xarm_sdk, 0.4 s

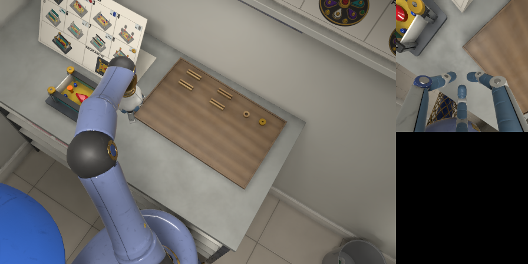R 425 343 978, 0 0 -100, 27 -96 0, 23, tips 0 -21 145, 17 10 144, -15 9 144. Base. Camera 36 -65 2079, 38 16 -91, 53 -84 7
arm.set_servo_cartesian([424.6, 342.8, 978.0, 179.9, -0.2, 15.5])
arm.set_gripper_position(135)
arm.move_thumb(0.0, -21.0, 144.9)
arm.move_index(16.7, 9.6, 144.5)
arm.move_middle(-15.2, 9.0, 144.3)
base.move(0.0, 0.0, 0.0)

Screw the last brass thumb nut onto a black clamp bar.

arm.set_servo_cartesian([485.8, 260.3, 964.3, 179.5, -0.2, 40.0])
arm.set_gripper_position(200)
arm.move_thumb(0.0, -25.2, 146.7)
arm.move_index(21.2, 12.4, 147.2)
arm.move_middle(-21.4, 12.5, 147.0)
base.move(0.0, 0.1, 0.0)
